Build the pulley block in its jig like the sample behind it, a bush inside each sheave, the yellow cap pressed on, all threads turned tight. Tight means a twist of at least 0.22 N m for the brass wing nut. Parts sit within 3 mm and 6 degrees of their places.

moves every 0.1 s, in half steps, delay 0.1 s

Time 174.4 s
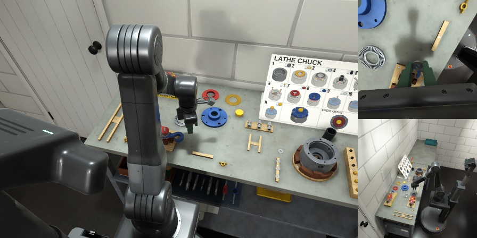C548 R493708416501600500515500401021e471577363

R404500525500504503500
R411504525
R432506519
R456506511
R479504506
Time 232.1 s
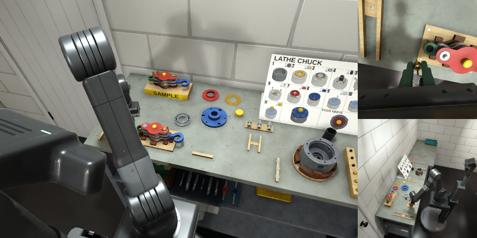C548 R442710427500600500600500504016e448581368

R563488510
R543500508500498500500
R522504503
hold
hold
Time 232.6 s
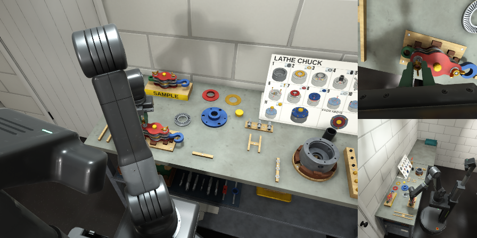C548 R449709429500600500600500505016e453580369

hold
hold
R502504499
R501508502
R501510502
R502510499
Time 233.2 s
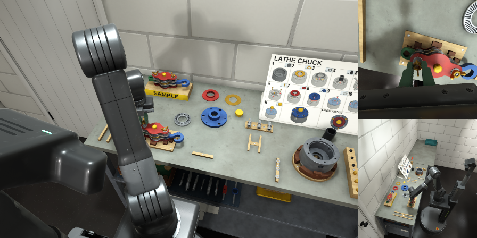C548 R449711429500600500600500505016e452581370

R503508498
R502506499
R502506499
R502504499502508499500
R502502499500550500500
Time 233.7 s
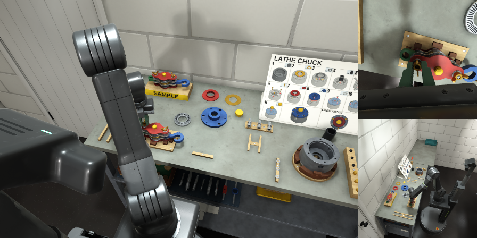C548 R449713429500600500600500502016e452582372

R502500499500594500500
R502500499500614500500
R502500499500618500500
R502500499500618500500
R502500499500618500500
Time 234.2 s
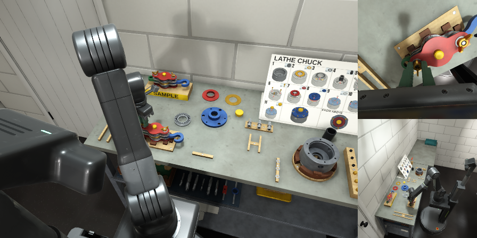C548 R449713429500600500555500417016e452582372

R502500499500618500500
R502500499500620500500
R502500499500620500500
R502500499500618500500
R502498499500618500500
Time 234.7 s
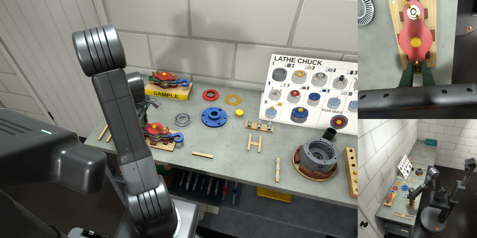C548 R449713429500600500449500414016e452582372

R502498499500618500500
R502498499500618500500
R502498499500620500500
R502498499500620500500
R502498499500618500500
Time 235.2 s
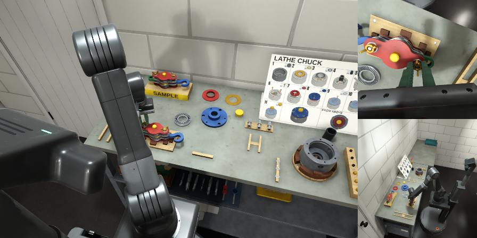C548 R450713429500600499402500520016e452582372

R502498499502618499500
R500498497502620499500
R500498497500620500500
R502498499500618500500
R502498499500618500500
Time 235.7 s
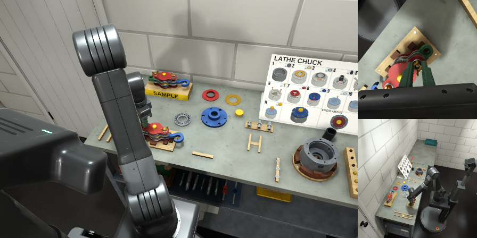C548 R450713429500600500476500597016e452582372

R500498497500618500500
R500498497500618500500
R502498499500618500500
R502498499500620500500
R502498499502612499500
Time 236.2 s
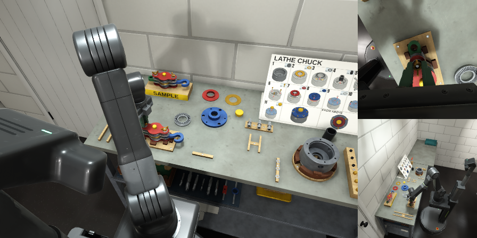C548 R450713429500600500577500564016e452582372

R502498499502568499500
R502498499500524500500
hold
hold
R502498499500500500524
hold
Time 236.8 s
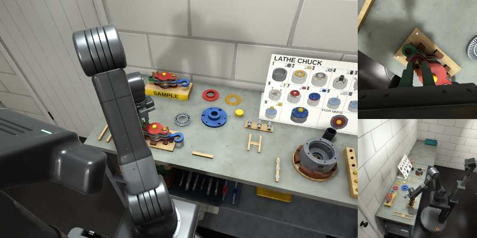C548 R450713429500600499588500548016e452582372

hold
hold
hold
hold
R500498497502472499500
R500498497500426500500
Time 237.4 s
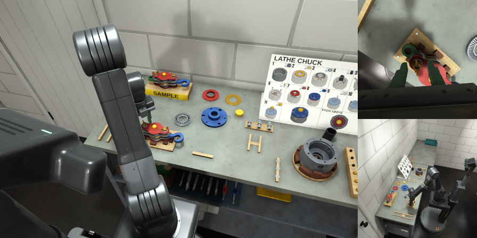C548 R450713429500600500584500555040e452582372

R502498499500394500500
R502500499500384500500
R500500497500382500500
R500498497500380500500
R502498499500380500500
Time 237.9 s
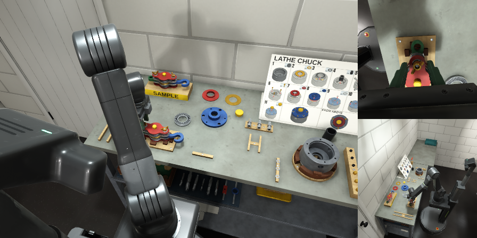C548 R450713429501600500504500600040e452582372

R502498499498382501500
R502498499498382501500
R502498499500382500500
R500500497500382500500
R499500498500382500500
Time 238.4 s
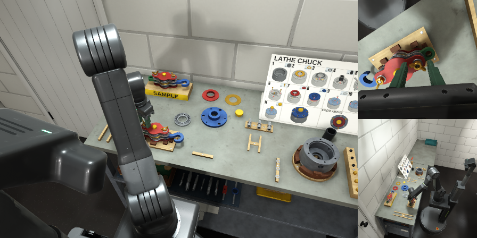C548 R450713429500600500407500536040e452582372

R500498500500382500500
R502498499500382500500
R502498499500382500500
R500498497500382500500
R500498497500382500500
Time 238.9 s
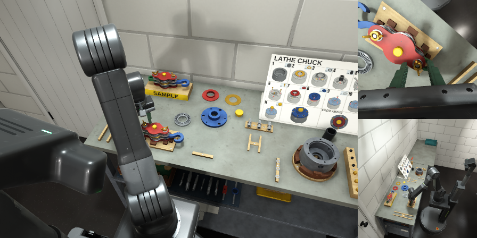C548 R450713429500600500426500432040e452582372

R502500499500382500500
R502500499500380500500
R502498499500380500500
R500498497500382500500
R500498497500382500500
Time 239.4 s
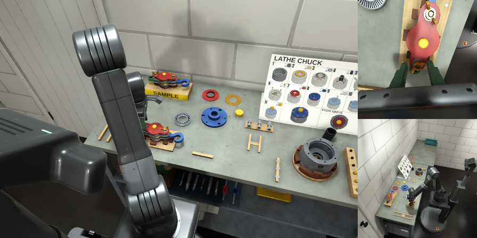C548 R450713429500600500519500402040e452582372

R502498499500382500500
R502498499500382500500
R502500499500382500500
R500500497500382500500
R500498497500408500468
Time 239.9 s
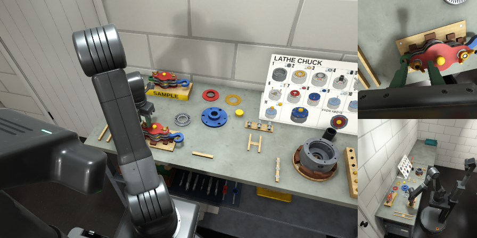C548 R450713429500600500599500485040e452582372

R502498499500456500500
hold
hold
hold
hold
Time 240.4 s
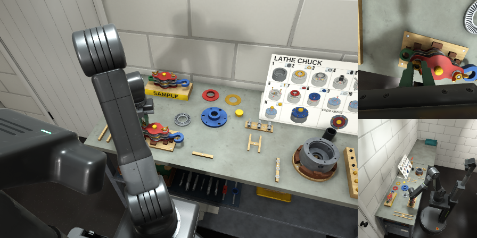C548 R450713429500600500600500504015e452582372

R502498499501526502500
R502498499501574502500
R502498499500608500500
R502498499500618500500
R502500499500618500500
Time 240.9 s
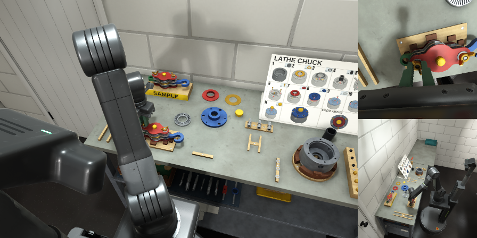C548 R450713429500600500572500430015e452582372

R502500499500618500500
R502498499500618500500
R502500499500618500500
R502500499500618500500
R502500499500620500500
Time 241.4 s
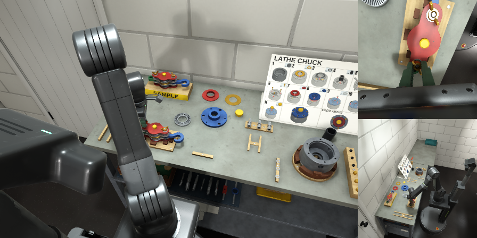C548 R450713429500600500480500402015e452582372

R502500499500620500500
R502500499500618500500
R502500499500618500500
R502500499500618500500
R502500499500618500500
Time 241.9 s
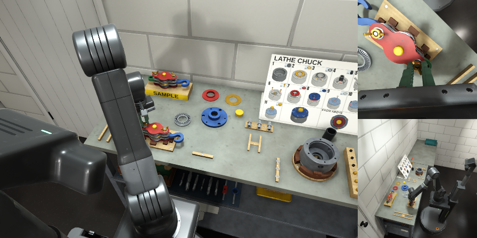C548 R449713429500600500403500476015e452582372

R502500499500620500500
R502500499500620500500
R502500499500618500500
R502500499500618500500
R502500499500618500500
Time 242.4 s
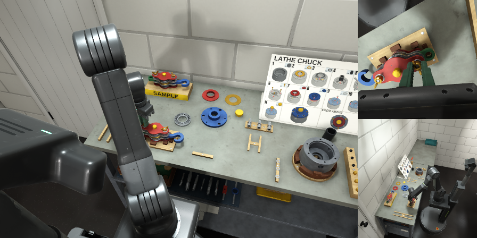C548 R450713429500600500436500577015e452582372

R502500499500618500500
R502500499500618500500
R502500499500620500500
R502500499500620500500
R502500499500618500500
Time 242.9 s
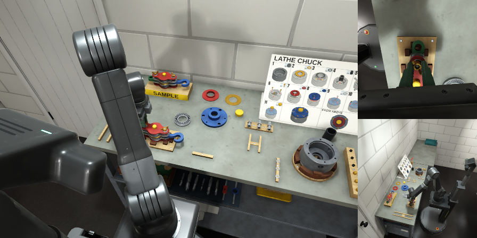C548 R449713429500600500552500586015e452582372

R502500499500618500500
R502500499500592500500
R502500499500544500500
hold
hold
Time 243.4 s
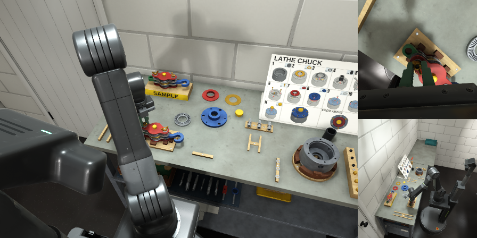C548 R449713429500600500588500548015e452582372

R502500499500500500525
hold
hold
hold
R502498499500492500500
R500498497500450500500
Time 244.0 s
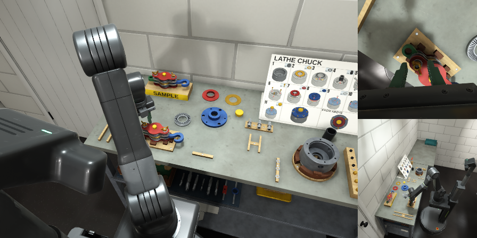C548 R450713429500600500587500550040e452582372

R500498497500406500500
R502498499500386500500
R502498499500382500500
R502500499500382500500
R500500497500382500500
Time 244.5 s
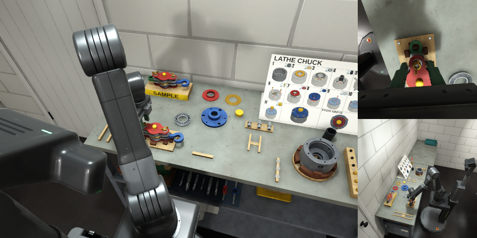C548 R450713429500600500515500599040e452582372

R500498497500382500500
R502498499501382502500
R502500499500382500500
R500500497500382500500
R500498497500382500500
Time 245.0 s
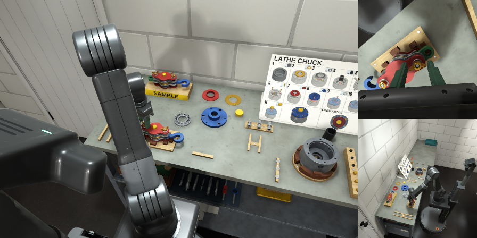C548 R450713429500600500418500557040e452582372

R502498499500382500500
R502498499500380500500
R502500499500380500500
R500500497500382500500
R500498497500382500500
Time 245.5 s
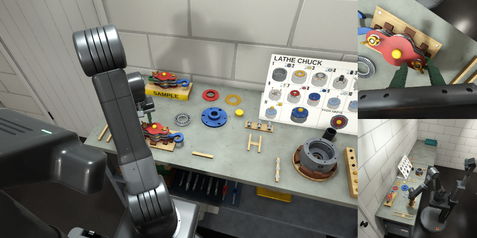C548 R450713429500600500413500450040e452582372

R502498499500382500500
R502498499500382500500
R502500499500382500500
R499500498500382500500
R499498498500382500500
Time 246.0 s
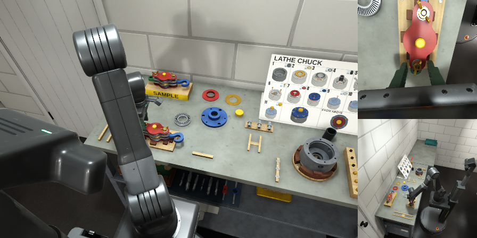C548 R450713429500600499518499402040e452582372

R502498499500382500500
R502498499501382502500
R502500499501382502500
R502500499500382500500
R500498497500390500468
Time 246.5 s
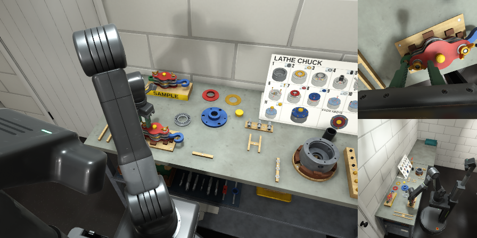C548 R450713429500600499596500473040e452582372

R500498497501430502500
hold
hold
R502500499500500500500
hold
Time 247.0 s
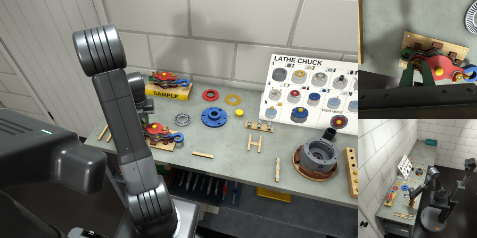C548 R450713429500600500600500504016e452582372

R502500499500508500500
R502500499500550500500
R502500499500594500500
R502500499500614500500
R502500499500618500500
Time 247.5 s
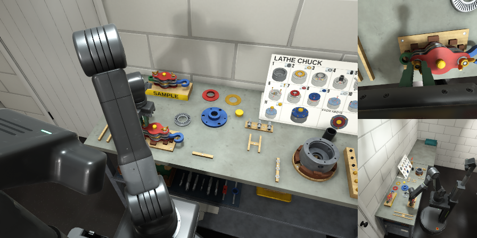C548 R450713429500600500579500439016e452582372

R502500499500620500500
R502500499500620500500
R502500499500618500500
R502500499500618500500
R502500499500618500500
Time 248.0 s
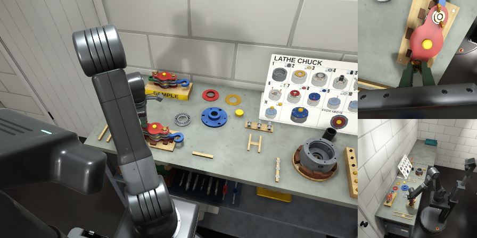C548 R450713429500600500490500400016e452582372

R502500499500618500500
R502500499500620500500
R502500499500620500500
R502500499500618500500
R502500499500618500500
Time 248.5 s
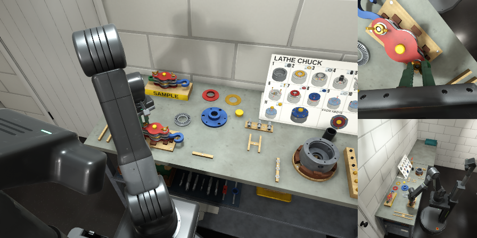C548 R450713429500600500406500466016e452582372

R502500499500618500500
R502500499500618500500
R502500499500620500500
R502500499500620500500
R502500499500618500500
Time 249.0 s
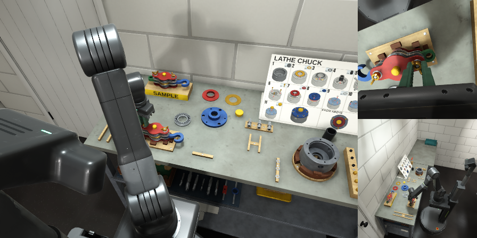C548 R450713429500600500437500577016e452582372

R502500499500618500500
R502500499500618500500
R502500499500618500500
R502500499500620500500
R502500499500620500500
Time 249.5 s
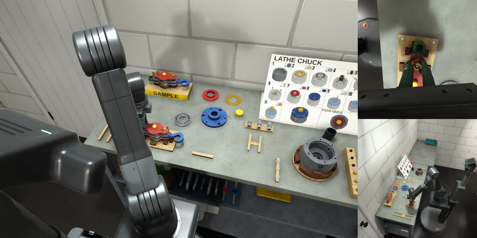C548 R450713429500600499542500591016e452582372

R502500499500618500500
R502500499502610499500
R502500499502568499500
R502500499500524500500
hold
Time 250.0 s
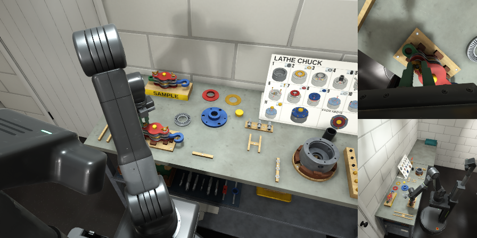C548 R450713429500600500588500547016e452582372

hold
R502500499500500500524
hold
hold
hold
hold
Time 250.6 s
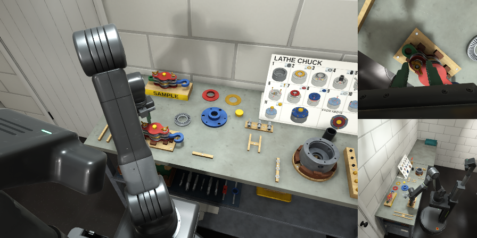C548 R450714429500600500588500547040e452582372

hold
R500498497500474500500
R500498497500426500500
R502498499500392500500
R502498499500382500500
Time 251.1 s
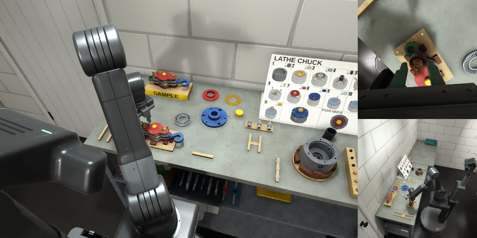C548 R450713429500600499547500588040e452582372

R502500499501382502500
R500500497501382502500
R500498497500382500500
R502498499500382500500
R502500499500382500500
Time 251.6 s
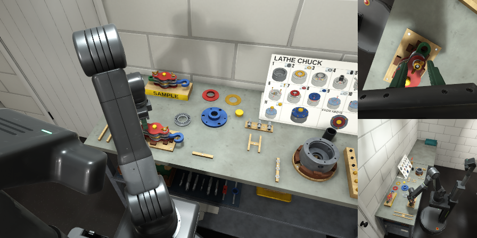C548 R450713429500600500450500587040e452582372

R502500499500382500500
R500498497500382500500
R500498497500382500500
R502498499500380500500
R502500499500380500500
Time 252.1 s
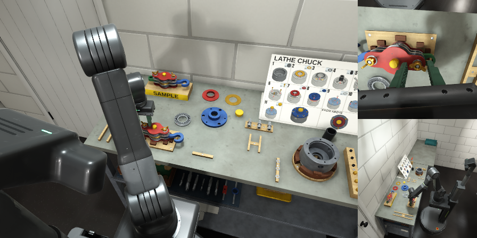C548 R450713429500600500402500481040e452582372

R502500499500382500500
R500498497500382500500
R499498498500382500500
R500500500500382500500
R502500499500382500500
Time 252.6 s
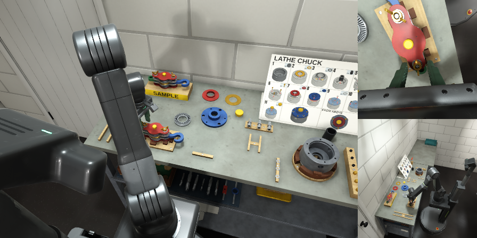C548 R449713429500600500463500407040e452582372

R502498499500382500500
R500498497500382500500
R500498497501382502500
R502498499501382502500
R502500499500382500500
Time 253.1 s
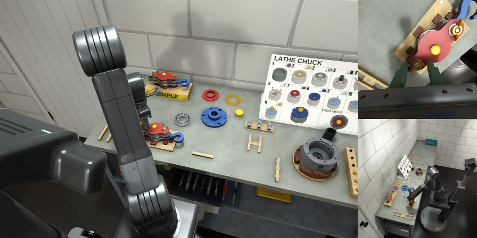C548 R450713429500600500567500426040e452582372

R502500499500382500500
R500498497500382500500
R500498497500408500468
R502500499500456500500
R502500499501488502500
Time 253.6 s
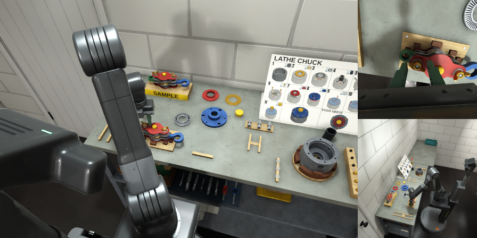C548 R450713429500600499600500504018e452582372

hold
hold
hold
R502498499500528500500
R502498499500576500500
R502498499500608500500
